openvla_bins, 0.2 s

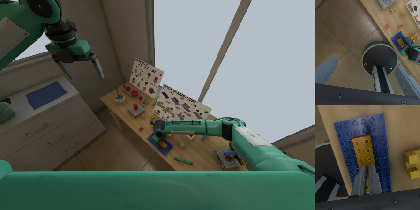R 16 266 792, 1 64 77, 67 -57 47, 6. L -286 -118 422, 0 64 77, 100 0 0, 110. Base. Camera 826, 0 -64 -77

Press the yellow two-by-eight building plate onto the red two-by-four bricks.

128 118 117 128 128 128 19 127 128 129 128 128 128 255 128 128 128
